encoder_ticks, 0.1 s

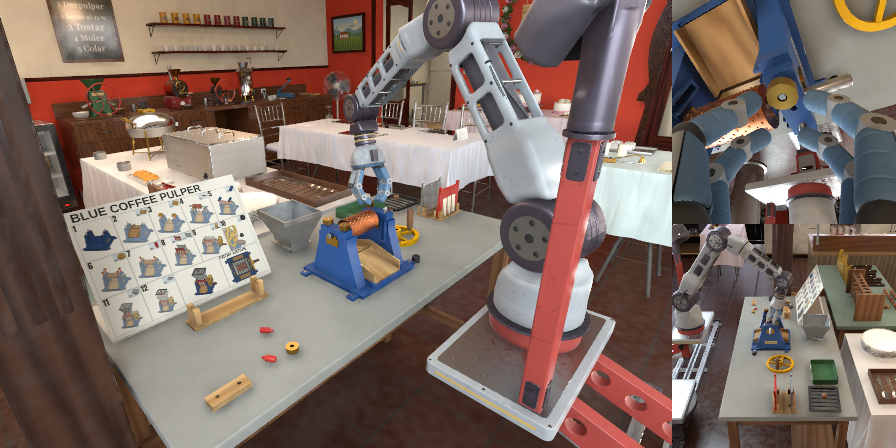R joints 13 30 96 2 69 97, 795 -107 190, -24 9 -97, -36 -93 0, 33, tips 18 -26 147, 18 24 146, -18 20 145, -18 -20 146. Torso joints 369. Base. Camera 107 699 550, 67 -64 -38, -70 -71 -3
2197,2384,3139,2072,2838,3154,33,18,-26,147,18,24,146,-18,20,145,-18,-20,146,369,0,0,2048

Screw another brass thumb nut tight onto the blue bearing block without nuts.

2166,2382,3143,1980,2832,2865,32,18,-24,146,18,24,147,-18,23,146,-18,-24,147,369,0,0,2048
